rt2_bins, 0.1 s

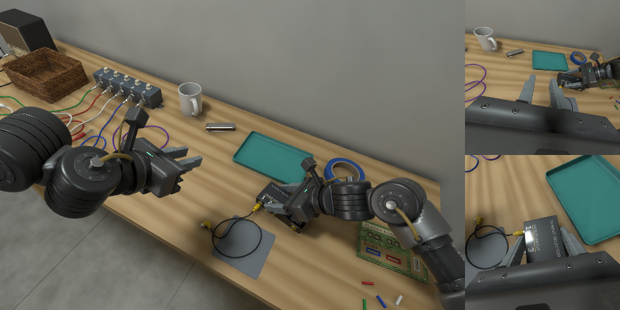R 429 -440 32, 59 39 -71, 55 -84 0, 69. L 461 -224 220, 49 -71 -50, -82 -57 0, 29. Camera 122 -193 605, 63 -23 -75, -29 -96 5

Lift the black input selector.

0 128 128 136 128 128 128 139 128 128 128 128 128 128 189
